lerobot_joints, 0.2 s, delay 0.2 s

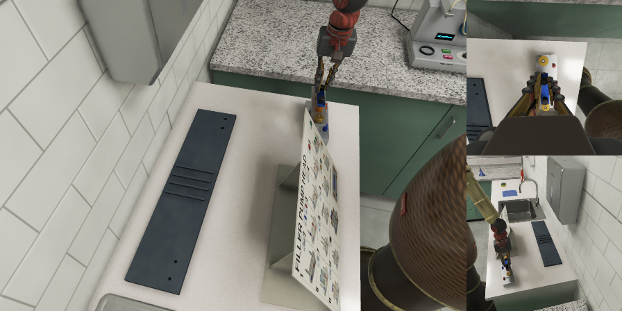R joints 32 16 36 96 -6 28 53, 470 -289 163, 1 -7 -100, -98 -18 0, 14. Torso joints 434. Base. Camera 480 479 779, 21 -56 -81, -94 -33 -1
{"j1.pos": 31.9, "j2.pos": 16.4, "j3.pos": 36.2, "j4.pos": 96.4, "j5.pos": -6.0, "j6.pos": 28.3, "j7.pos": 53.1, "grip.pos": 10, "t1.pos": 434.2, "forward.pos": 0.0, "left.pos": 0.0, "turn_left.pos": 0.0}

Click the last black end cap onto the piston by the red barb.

{"j1.pos": 31.9, "j2.pos": 16.4, "j3.pos": 36.4, "j4.pos": 96.6, "j5.pos": -5.7, "j6.pos": 28.2, "j7.pos": 52.9, "grip.pos": 5, "t1.pos": 433.3, "forward.pos": 0.0, "left.pos": -0.1, "turn_left.pos": 0.0}
